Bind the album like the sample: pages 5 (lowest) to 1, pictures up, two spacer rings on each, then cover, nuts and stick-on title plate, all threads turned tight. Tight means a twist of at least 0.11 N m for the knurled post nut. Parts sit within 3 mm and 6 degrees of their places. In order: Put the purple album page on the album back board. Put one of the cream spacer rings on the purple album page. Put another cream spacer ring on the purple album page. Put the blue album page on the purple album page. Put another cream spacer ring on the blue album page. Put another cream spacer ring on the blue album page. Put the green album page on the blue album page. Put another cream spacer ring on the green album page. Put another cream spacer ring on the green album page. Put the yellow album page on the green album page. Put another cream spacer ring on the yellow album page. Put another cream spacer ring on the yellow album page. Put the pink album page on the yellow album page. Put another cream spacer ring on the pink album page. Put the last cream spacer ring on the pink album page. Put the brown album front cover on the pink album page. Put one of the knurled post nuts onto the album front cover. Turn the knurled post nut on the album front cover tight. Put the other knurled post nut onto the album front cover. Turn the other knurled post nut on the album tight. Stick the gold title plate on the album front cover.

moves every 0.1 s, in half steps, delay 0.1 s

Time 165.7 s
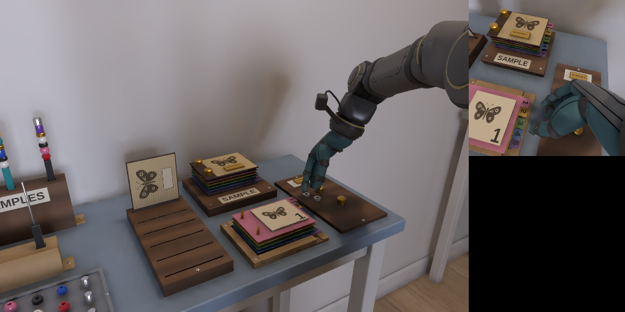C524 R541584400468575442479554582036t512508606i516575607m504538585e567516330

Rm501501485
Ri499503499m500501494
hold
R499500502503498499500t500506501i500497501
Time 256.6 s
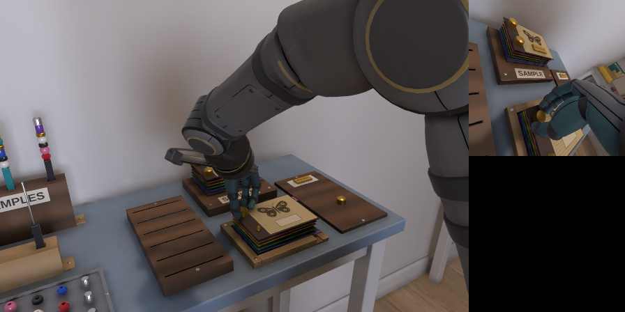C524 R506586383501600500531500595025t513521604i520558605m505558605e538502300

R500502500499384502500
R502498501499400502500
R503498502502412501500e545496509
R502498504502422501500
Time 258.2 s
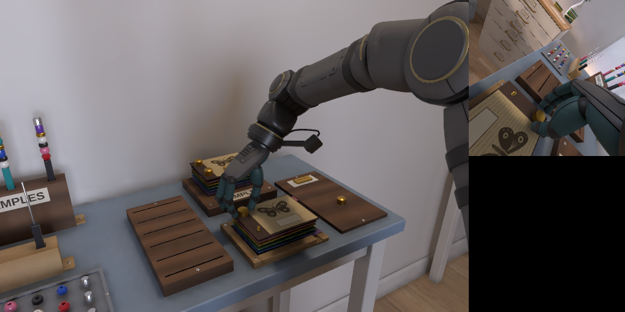C524 R506585383500600501422500437020t513523605i520556605m505556605e555518333

R502502501498392499500t500505500i500495500m500496500
R501502498498424499500t500499500i500495500m500496500
R501500498498458499500i500499500m500496500
Ri500501500m500496500
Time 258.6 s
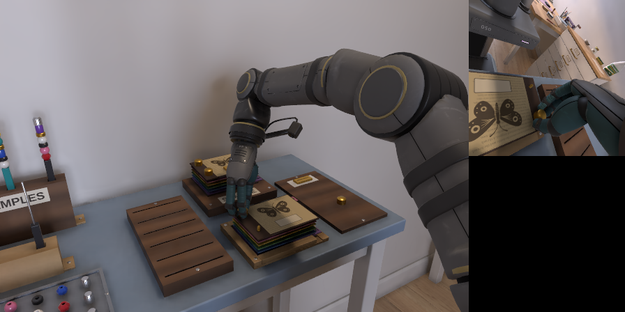C524 R506586383500600500464500407014t513525605i520551606m505551605e549528341

Rt500506498i500497499m500499499
Rt501512497i499494498m500497498
Rt501513497i499493498m500496498
Rt500510498i499496499
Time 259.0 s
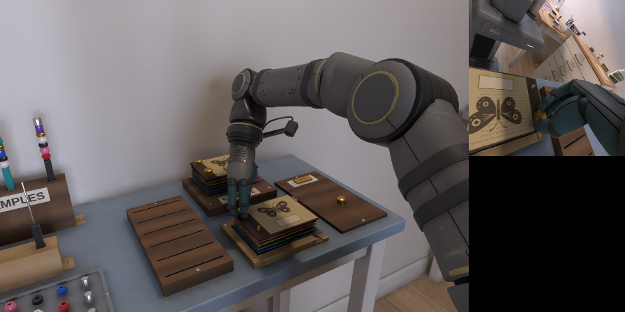C524 R506586384500600500466500406011t513527604i520550605m505550605e548528341

Rt500511497i499495498
Rt501512496i499494498m500495498
R500500500502506501500
R500500500502520501500
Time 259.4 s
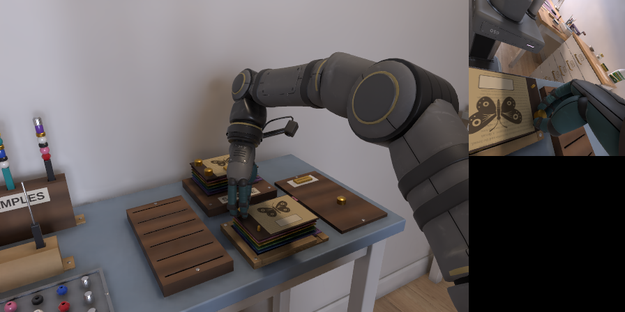C524 R506586384500600500466500406010t513528604i520550605m505550605e548528341

R500498500500534500500
R500498500500546500500
R500500500500550500500
R500500500500550500500
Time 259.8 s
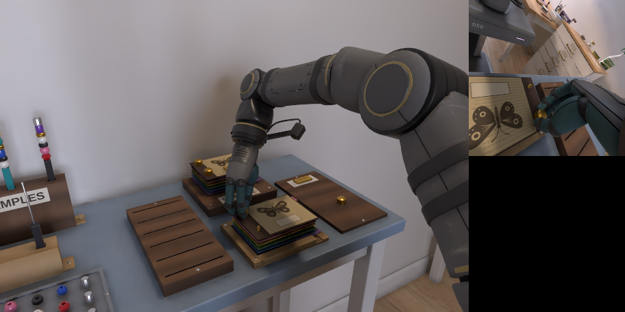C524 R506586384500600500446500416010t511528604i520550605m505551605e552524339

R500500500500550500500
R500498500500550500500t504513496i499494498m500493497
R500498500500550500500t506515495i499493498
R500500500500550500500t507517494m499491496
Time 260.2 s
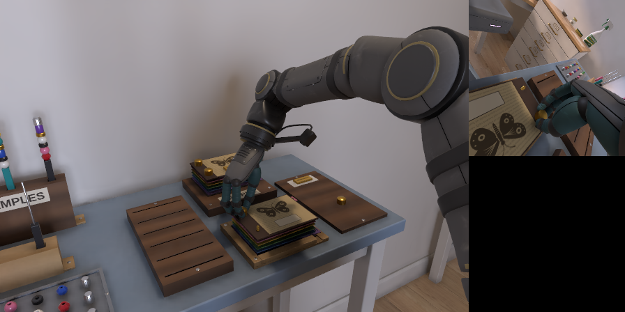C524 R506586384500600500424500435009t509528604i520549605m506551605e555519335

R500500500500550500500
R500500500500550500500
R500500500500550500500t508517494
R500500500500550500500
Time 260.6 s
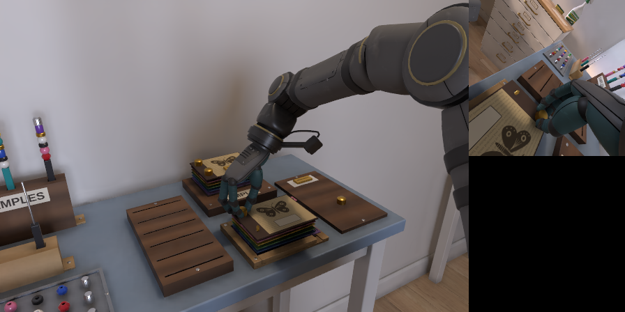C524 R506586383500600500409500458009t509528604i521548605m504551605e557514329

R500500500500550500500
R500500500500550500500t509517494
R500500500500550500500i498493497
R500500500500550500500
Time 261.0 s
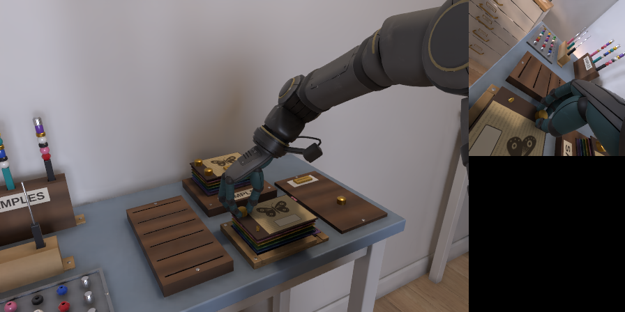C524 R506586383500600500401500486009t510528604i521548605m504551605e558509323

R499500502501550498500
R499500502501550498500t510518494
R499500502500550500500
R500500500502550501500
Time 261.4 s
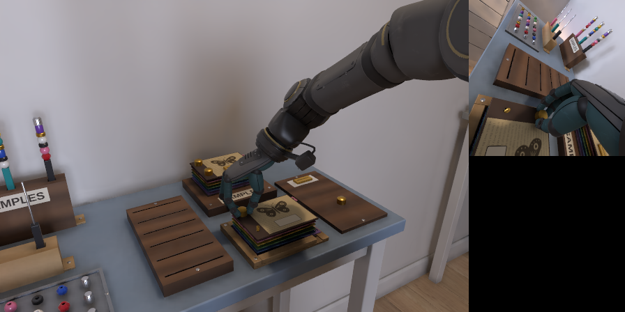C524 R506586383500600500401500514009t510528604i521548604m504550605e557505317

R500500500502550501500
R499500502500550500500t511518493
R499500502500550500500
R499500502500550500500
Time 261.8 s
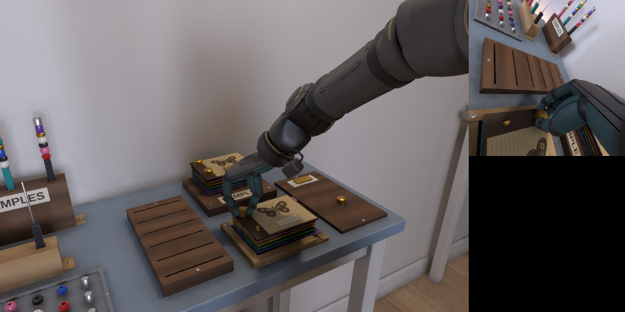C524 R506586383500600500409500541008t511528604i521548604m504551605e556503311

R499500502500550500500
R499500502500550500500
R499500502500546500500
hold
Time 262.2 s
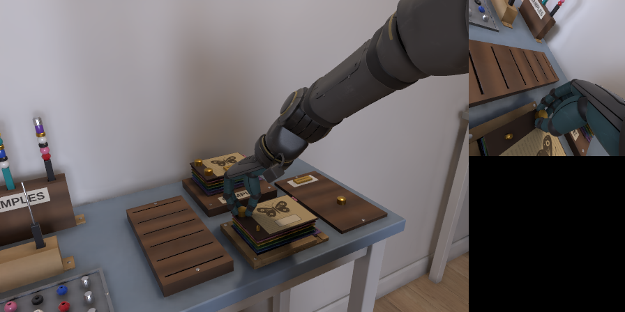C524 R506586383500600500424500565009t511528604i521548604m504551605e554501306

hold
Rt506518493i497493498m500489495
R503500502500502500500t502517494
Rt494512495i499495498m500492497
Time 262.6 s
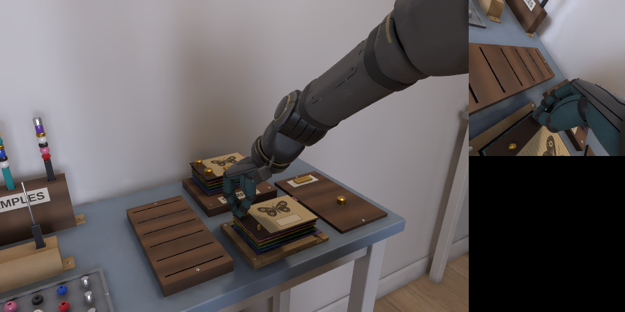C524 R505586383500600500428500570000t523538601i519545604m504548604e554501305

hold
Rt495507497
Rt495503499i499497499m500496498
Rt493492502i500504501m501503500
Rt492483503i501511501m501508501
Rt491482504i501511501m501509501
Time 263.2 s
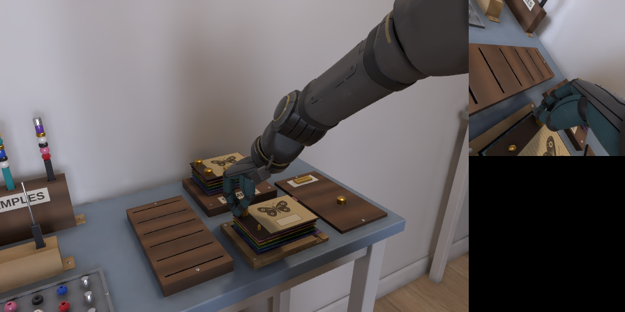C524 R506586383500600500429500570010t520530603i520552605m505554605e554501305

Rt490482503i500510501m500507501
Rt493490501i500504500
Rt496495500i500501500m500501500
R500500500500498500500
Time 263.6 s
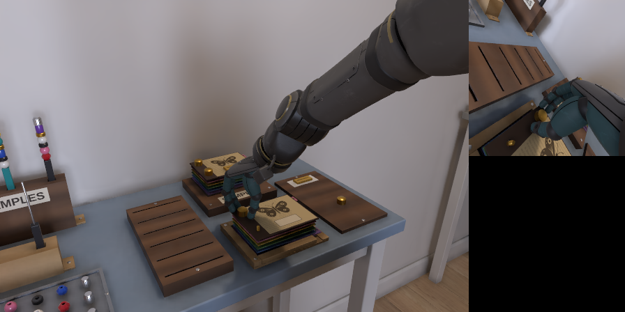C524 R506586383500600500429500570027t512519605i520558605m505558605e554501305

R500498500500486500500
R500496500500470500500t499500500
R501494503500442500500t500501500
R501496503500414500500t501502500
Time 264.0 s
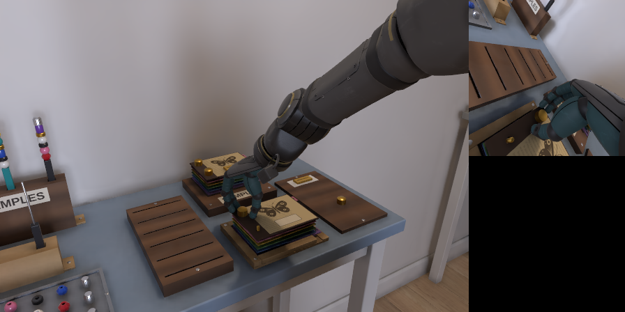C524 R506586383500600500420500559027t511518605i520558605m505558605e555501306

R501498503500392500500t501502500
R499500502500382500500
R500500500499380502500t501501500
R502500501499380502500
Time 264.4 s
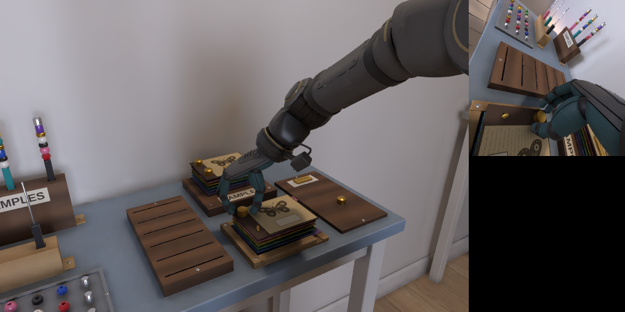C524 R506585383500600501400500500026t512520605i520558605m505558605e557507319

R502500501500380500500
R502500501500380500500t500502500i500499500m500498500
R500500500498380499500t500505500i500495500m500495500
R500500500498382499500t500505500m500495500
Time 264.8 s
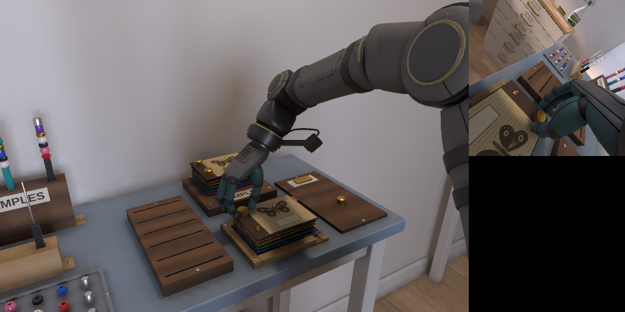C524 R506585384500600501423500436022t513522605i520557605m505556605e555518334

R500500500498400499500t500505500i500495500m500495500
R500502500500422500500t500505500i500495500m500495500
R501502498500454500500t500500499i500495500m500495500
Rt500499500i500495500m500499500
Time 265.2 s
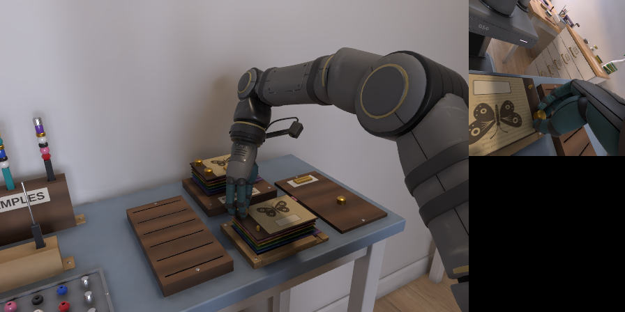C524 R506586384499600500463500407013t513525605i520551606m505551606e549528341

Rt500505499i499499499m500498499
Rt501513497i499497499m500496498
Rt501520493i498494497m500493496
Rt502520493i499492497m499491496
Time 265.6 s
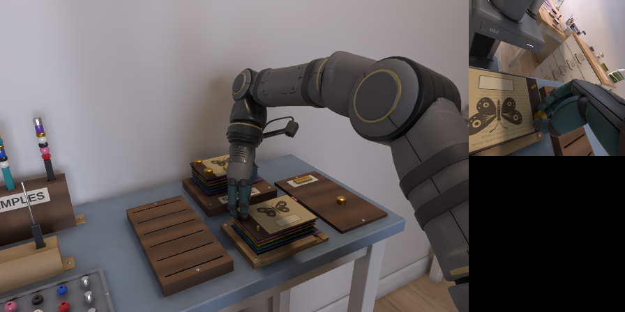C524 R506586383500600500466500406010t513527604i520550605m506550605e548528341

Ri499491497
R500498500500504500500m499490496
R500498500500520500500i498492497
R500498500500536500500m500491496
R500498500500546500500
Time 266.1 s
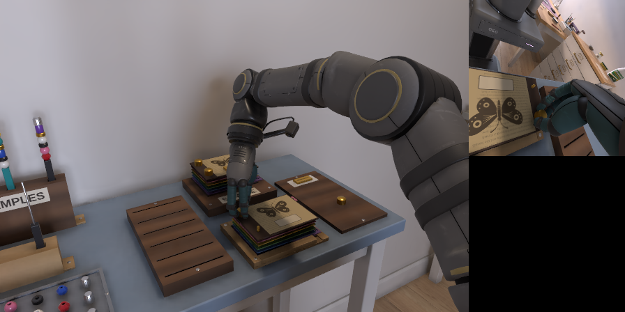C524 R506586383500600500461500408009t513528604i520549605m505550605e550527340

R500498500500550500500
R500500500500550500500
R500500500500552500500
R500500500500552500500
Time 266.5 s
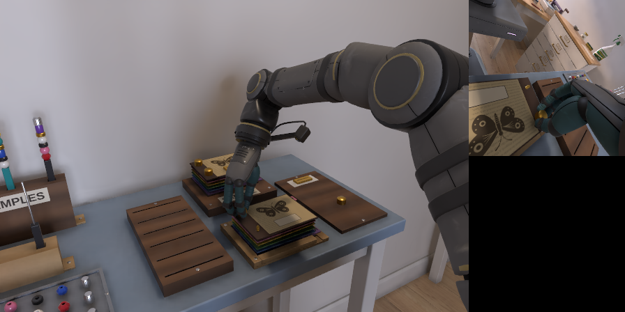C524 R506586383500600500437500422009t510528604i520548605m505551605e554521337

R499500502500552500500
R499500502500550500500t508518493m500489495
R499500502500550500500
R500500500500550500500t510518494
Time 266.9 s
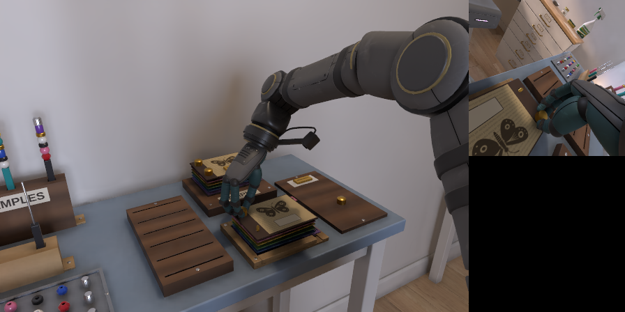C524 R506586383500600500417500444009t507528604i520548605m506551605e556516332

R500500500500552500500t511519494
R502500501500552500500
R501500503500552500500
R501500503500550500500t511519493i498495498m498488494
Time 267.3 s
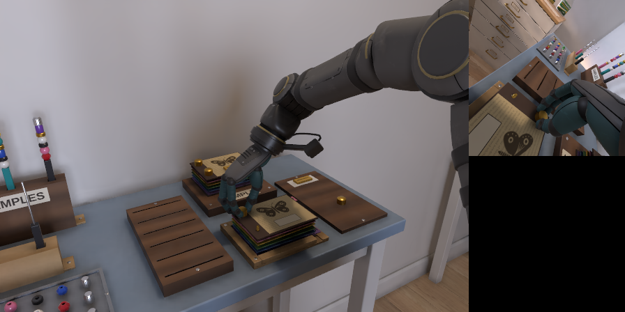C524 R506586383500600500404500473009t509528604i520547604m506552606e558511326

R499500502500550500500
R499500502500550500500
R499500502500552500500
R499500502500552500500t513518493
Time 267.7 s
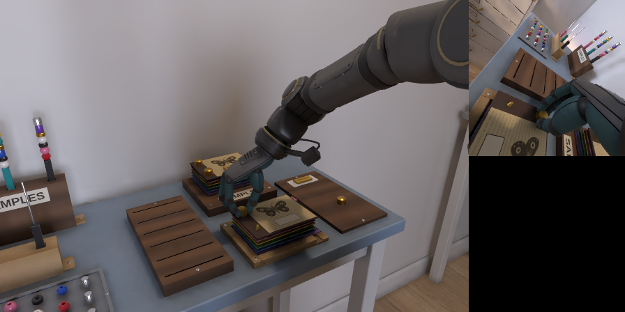C524 R506586383500600500400500498008t508529604i520547604m505551605e558507320

R501500503500546500500
R501500503500530500500
hold
hold
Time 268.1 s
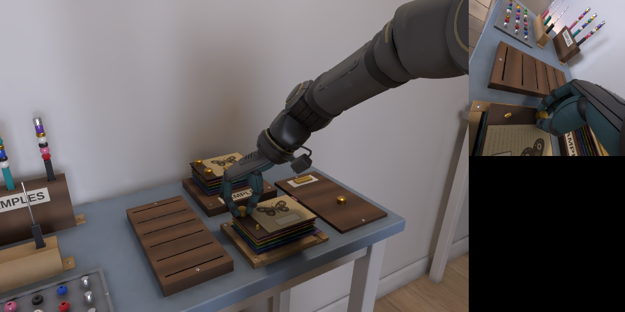C524 R506586383500600500402500521008t508529604i520548604m505552605e557505315

hold
Rt509511497i499496499m500492497
Rt501502500i500499500m500499500
Rt500499500i500501500m500501500
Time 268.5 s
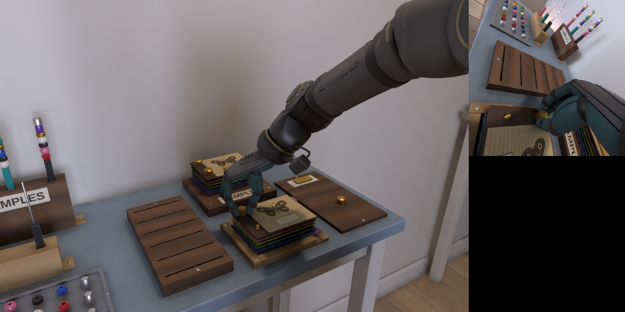C524 R506586383500600500402500522008t509529604i520548605m505552606e557505315

Rt500499500i500502500m500501500
Rt500498500i500502500m500502500
Rt500498500i499502500m500503500
Rt502492500i500508500m500508500
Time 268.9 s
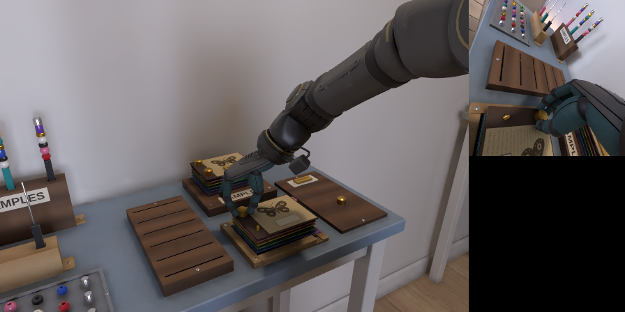C524 R506586383500600500403500522013t508526604i521551605m505553606e557505315

Rt504491500i500509500
Rt504494500i500507500m500504500
Ri500503500
Rt501500500
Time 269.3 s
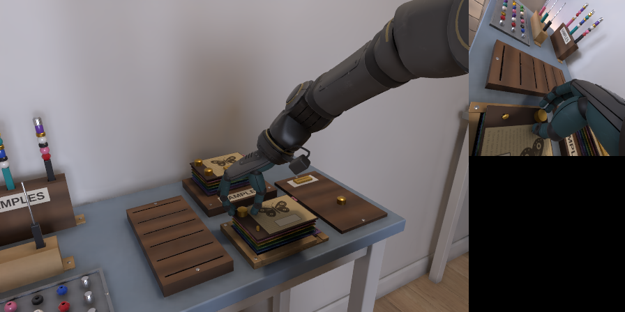C524 R506586384500600500402500522028t513519604i520559605m505560606e557505315

Rt501501500i500499500
hold
R500500500m500500499
hold
Rm500499500
Rt500499500i500501500
R500486500
R502468501
R517458514m500501500
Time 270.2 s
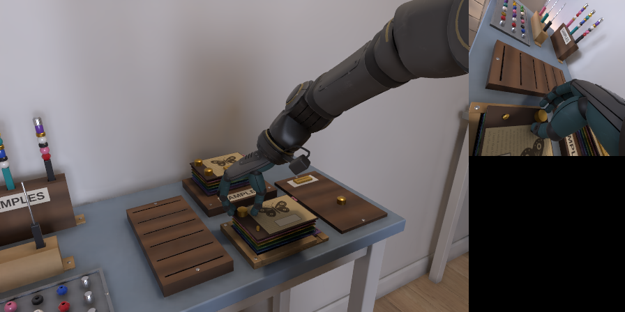C524 R506585383500600500402500522028t513519604i520560605m505559605e557504314

R541460532
R571476555500502500500
R594490571
R608504583
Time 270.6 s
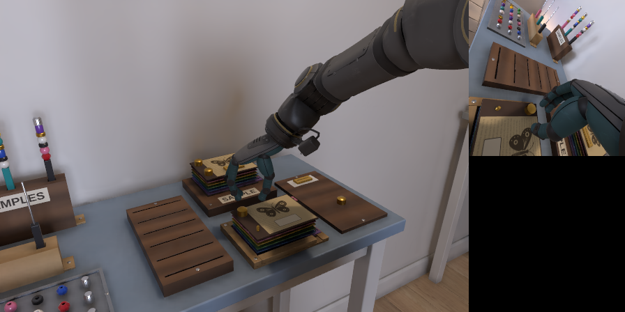C524 R513579389500600500403500522029t513519604i520560605m505560605e559505317

R615510587
R615516587
R615520587
R608524583500502500500
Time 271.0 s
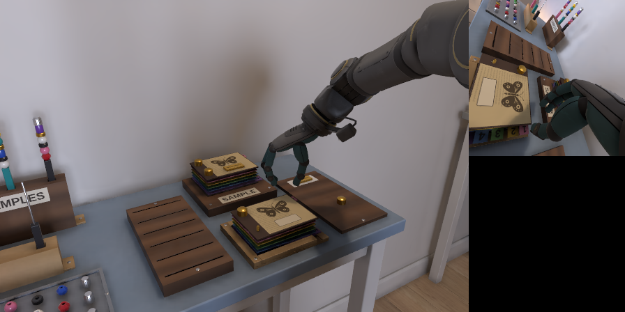C524 R532581403500600500403500523029t513519604i520560605m505560605e565513327

R600526577
R580524561
R559520545
R535512526
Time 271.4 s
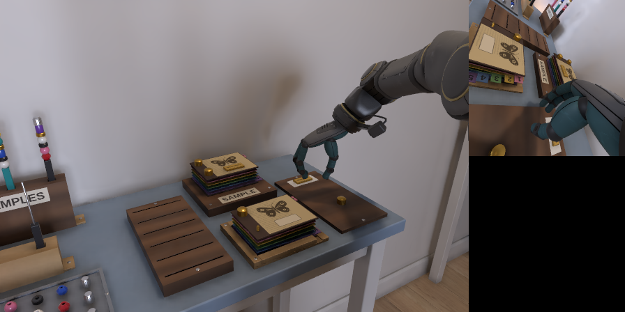C524 R548585415499600500403500523029t513519604i520560605m505560605e570523337

hold
R505502503
hold
hold
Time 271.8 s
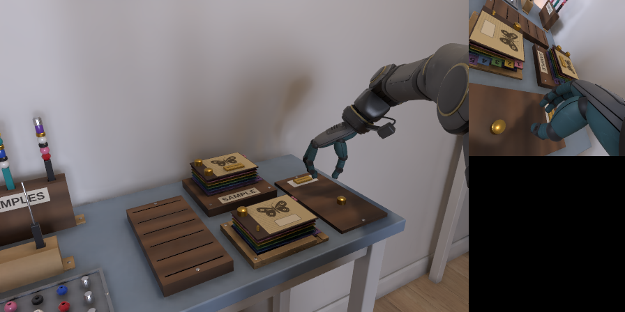C524 R551586418500600500403500523029t513519604i520560605m505560605e571525338

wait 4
R497498501
hold
hold
hold
R500500500
B493500500
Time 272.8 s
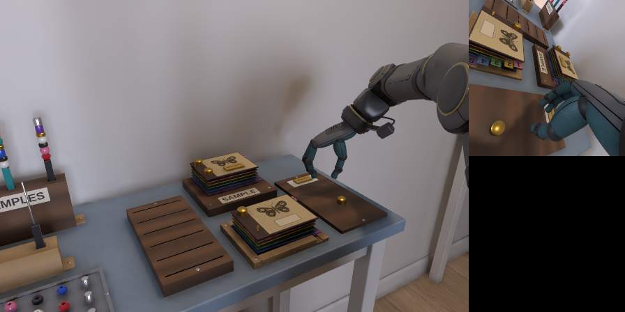C524 R550586418500600500403500524029t513519604i520560605m505560605e570525338

B480500500
B467500500
B465500500
B475500500
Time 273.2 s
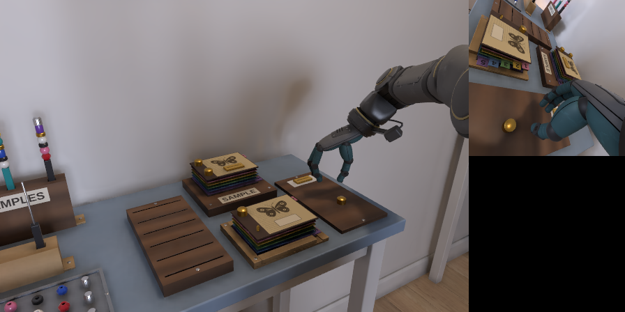C524 R555586411500600500403500524029t513519604i520560605m505560605e576525329

hold
hold
hold
hold
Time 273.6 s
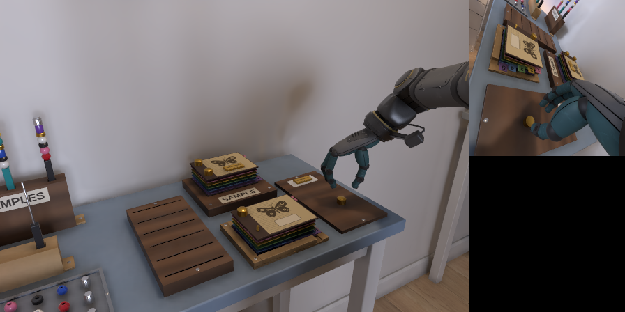C524 R557587407500600500403500524029t513519604i520560605m505560605e577525327

hold
hold
hold
R500512500
R503526499
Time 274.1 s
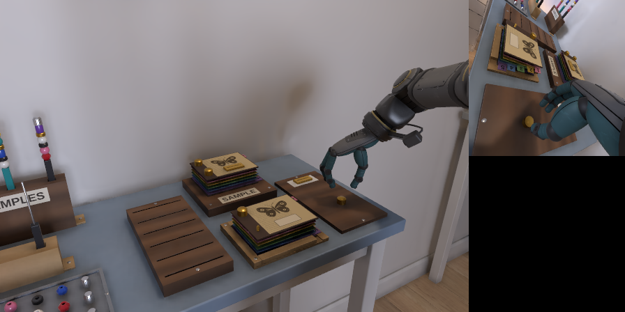C524 R557587407500600500403500524029t513519604i520560605m505560605e577525327

R503536499
R501538498
R500534500
R500532500
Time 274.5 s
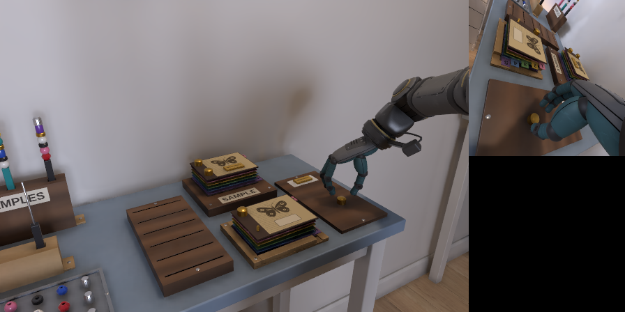C524 R558592407500600500403500524029t513519604i520560605m505560605e578527328

R500522500
hold
hold
Rt500502500i500498500m500497500
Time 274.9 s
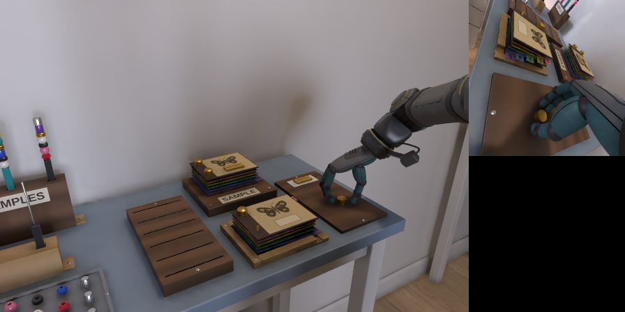C524 R558595407500600500403500524029t513519604i520560605m505560605e578527329

Rt500505500i500496500m500495500
Ri500496500m500495500
Rt500504500i500496500m500495500
Rt500504500i500496500m500495500
Ri500496500m500495500
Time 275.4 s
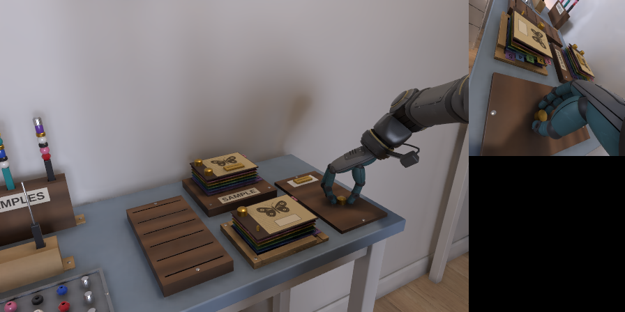C524 R558595407500600500403500524017t513524604i520554605m505553605e578527329

Rt500503500i500495500m500495500
Rt500499500i500495500m500499500
Ri500495500
Ri500495500
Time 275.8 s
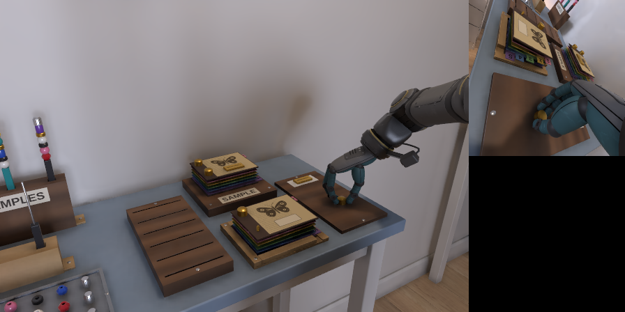C524 R558595407500600500403500524014t513524605i520550605m505551606e578527329

Rt500504499i499499499m500497499
Rt501509498i499499499m500496498
Rt501507499m500497499
hold
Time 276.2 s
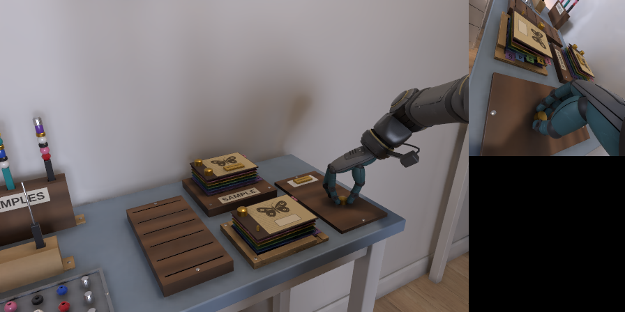C524 R558595407500600500403500524012t513525604i520549605m505550605e578527329

Rt500506499i499497499m500496499
Rt500507498m500496498
hold
hold
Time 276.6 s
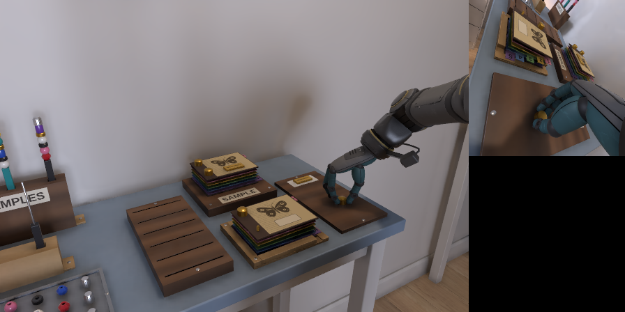C524 R558595407500600500403500524011t513526604i520549605m505550605e578527329

R498482499500498500500
R495466497500492500500
R489454488501476498500
R480456477500458500500
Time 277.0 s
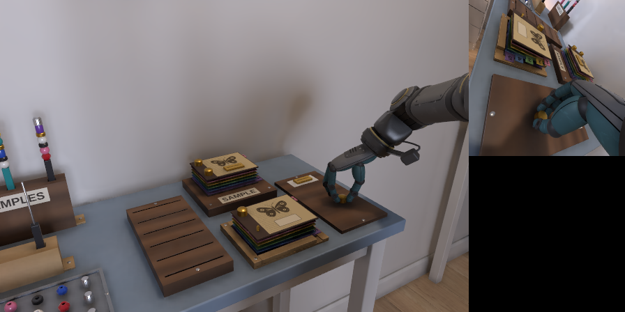C524 R557592406500600500402500521011t513526604i520549605m506550605e578527328

R469460467500442500500
R460464459500434500500
R451468450498430499500
R445470441498430499500
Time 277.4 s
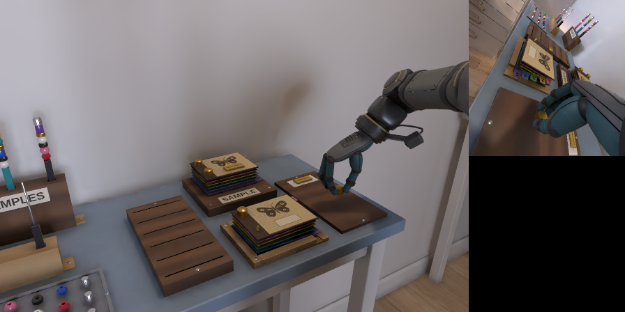C524 R552586401500600501401500490011t513526604i520549605m506550605e576527329

R439472437498430499500t500508498
R435476435500430500500t500509498i500496499m499495498
R429478433500430500500t500510497
R427482434499430502500t500508498
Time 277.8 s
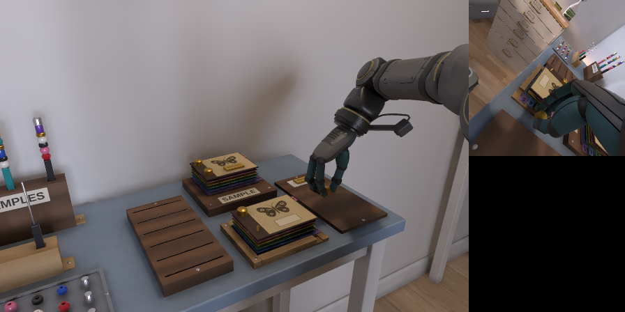C524 R543581391500600501413501451011t513526604i520549605m505550605e570525329

R424486434497430501500t500506498i499497499m500496498
R423490439497430501500
R424496444498430499500
R424500449500430500500t500507498m500496499
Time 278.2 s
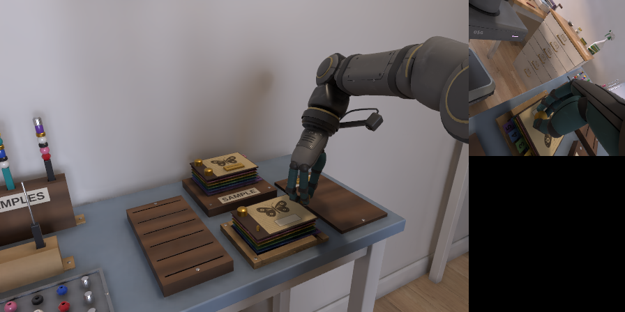C524 R530579380500600500439500421011t512526604i520548605m505550605e564524328

R425506457500434500500
R428510464500440500500
R436512476500454500500
R448514487500470500500
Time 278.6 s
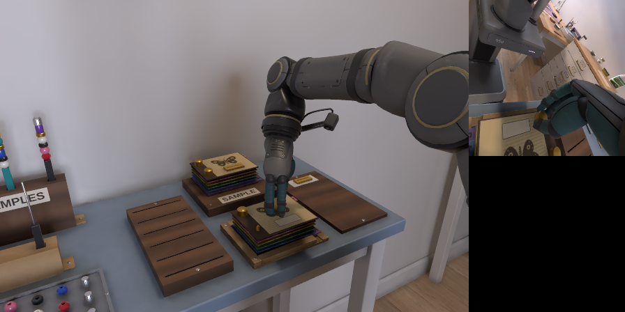C524 R518580373500600500472500404011t512526604i520548605m505550606e555526329

R467510495
R484506499
hold
R500500500500500500500
